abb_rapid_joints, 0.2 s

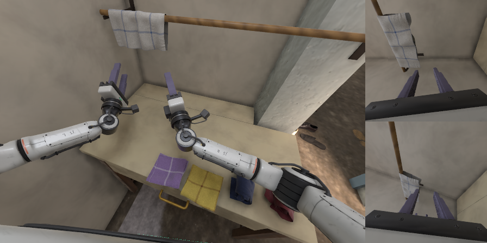R joints 45 7 -74 85 -59 -50 -2, 622 109 1051, 92 34 21, 25 -7 -97, 49. L joints 46 52 -72 94 -55 -57 34, 677 331 1050, 96 13 23, 25 -7 -97, 50. Torso joints 390. Base. Head 6 49. Camera 148 8 1356, 66 7 -75, 10 -100 0
T_ROB_R: MoveAbsJ [44.7,6.7,-74.1,84.9,-58.9,-50.3,-2.2], vmax, fine, tool0;
T_ROB_R: g_MoveTo 49.4;
T_ROB_L: MoveAbsJ [46.5,52.1,-72.1,94.5,-55.1,-57.0,34.2], vmax, fine, tool0;
T_ROB_L: g_MoveTo 49.6;
Set_torso [389.8];
Set_base [0.0,0.0,0.0];
Set_head [5.7,48.7];

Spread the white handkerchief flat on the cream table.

T_ROB_R: MoveAbsJ [46.8,5.6,-76.0,78.4,-69.4,-49.1,5.7], vmax, fine, tool0;
T_ROB_L: MoveAbsJ [46.3,47.4,-71.1,87.1,-63.2,-59.6,42.4], vmax, fine, tool0;
